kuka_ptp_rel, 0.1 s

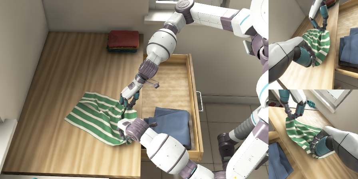R joints 87 50 -91 110 40 -50 50, 685 -124 189, 1 0 -100, 90 43 0, 0, tips 25 55 151, 34 68 154, 6 65 152. L joints 49 28 -31 100 52 -73 -21, 702 90 189, 2 -1 -100, -57 82 -2, 0, tips 21 -56 150, 29 -68 154, 6 -64 152. Torso joints 495. Base. Camera 682 1061 1618, -1 -67 -74, -100 1 1

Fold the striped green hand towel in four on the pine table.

R: PTP_REL {A1 0.38, A2 0.35, A3 0.40, A4 0.34, A5 0.16, A6 0.06, A7 -0.46}
L: PTP_REL {A1 0.46, A2 0.02, A3 0.10, A4 0.57, A5 -0.34, A6 -0.26, A7 0.41}
